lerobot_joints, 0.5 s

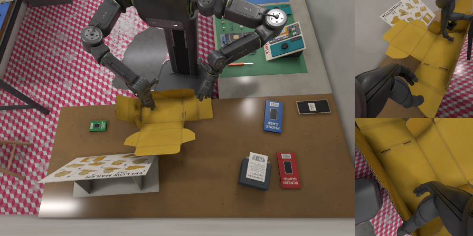R joints 95 11 -112 81 99 -72 34, 471 -10 43, -53 -35 -78, 65 42 -63, 81, tips 13 -8 104, 19 87 104, 5 86 105, -8 34 55, -18 33 50. L joints 63 83 -73 134 60 -56 48, 417 261 90, -7 -9 -99, -98 20 5, 32, tips 13 -17 105, 20 -61 105, 5 -62 105, -8 -34 56, -18 -33 50. Torso joints 659. Base. Camera 935 375 1089, -34 -19 -92, -25 96 -11
{"right_j1.pos": 94.7, "right_j2.pos": 11.4, "right_j3.pos": -111.6, "right_j4.pos": 81.0, "right_j5.pos": 99.4, "right_j6.pos": -72.3, "right_j7.pos": 33.6, "right_grip.pos": 100, "right_thumb_x.pos": 13.4, "right_thumb_y.pos": -7.8, "right_thumb_z.pos": 104.1, "right_index_x.pos": 19.4, "right_index_y.pos": 86.8, "right_index_z.pos": 104.2, "right_middle_x.pos": 5.0, "right_middle_y.pos": 85.9, "right_middle_z.pos": 105.4, "right_ring_x.pos": -8.2, "right_ring_y.pos": 33.7, "right_ring_z.pos": 55.5, "right_little_x.pos": -18.2, "right_little_y.pos": 32.7, "right_little_z.pos": 49.9, "left_j1.pos": 62.9, "left_j2.pos": 83.3, "left_j3.pos": -72.9, "left_j4.pos": 133.7, "left_j5.pos": 60.5, "left_j6.pos": -56.2, "left_j7.pos": 48.1, "left_grip.pos": 40, "left_thumb_x.pos": 12.6, "left_thumb_y.pos": -16.7, "left_thumb_z.pos": 104.5, "left_index_x.pos": 20.2, "left_index_y.pos": -60.8, "left_index_z.pos": 105.1, "left_middle_x.pos": 5.3, "left_middle_y.pos": -61.8, "left_middle_z.pos": 105.4, "left_ring_x.pos": -8.2, "left_ring_y.pos": -33.7, "left_ring_z.pos": 55.6, "left_little_x.pos": -18.0, "left_little_y.pos": -33.3, "left_little_z.pos": 50.2, "t1.pos": 659.4, "forward.pos": 0.0, "left.pos": 0.0, "turn_left.pos": 0.0}

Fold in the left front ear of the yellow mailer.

{"right_j1.pos": 93.8, "right_j2.pos": 10.8, "right_j3.pos": -112.0, "right_j4.pos": 79.9, "right_j5.pos": 99.7, "right_j6.pos": -72.7, "right_j7.pos": 33.0, "right_grip.pos": 100, "right_thumb_x.pos": 12.3, "right_thumb_y.pos": -5.8, "right_thumb_z.pos": 103.9, "right_index_x.pos": 21.4, "right_index_y.pos": 94.1, "right_index_z.pos": 102.1, "right_middle_x.pos": 5.4, "right_middle_y.pos": 97.2, "right_middle_z.pos": 103.5, "right_ring_x.pos": -8.2, "right_ring_y.pos": 33.8, "right_ring_z.pos": 55.0, "right_little_x.pos": -17.9, "right_little_y.pos": 32.8, "right_little_z.pos": 49.3, "left_j1.pos": 54.4, "left_j2.pos": 79.4, "left_j3.pos": -77.7, "left_j4.pos": 140.5, "left_j5.pos": 36.6, "left_j6.pos": -42.7, "left_j7.pos": 51.0, "left_grip.pos": 40, "left_thumb_x.pos": 12.7, "left_thumb_y.pos": -16.6, "left_thumb_z.pos": 104.5, "left_index_x.pos": 20.2, "left_index_y.pos": -61.1, "left_index_z.pos": 105.1, "left_middle_x.pos": 5.2, "left_middle_y.pos": -61.9, "left_middle_z.pos": 105.4, "left_ring_x.pos": -8.2, "left_ring_y.pos": -33.8, "left_ring_z.pos": 54.9, "left_little_x.pos": -17.8, "left_little_y.pos": -33.4, "left_little_z.pos": 49.6, "t1.pos": 658.6, "forward.pos": 0.0, "left.pos": 0.0, "turn_left.pos": 0.0}
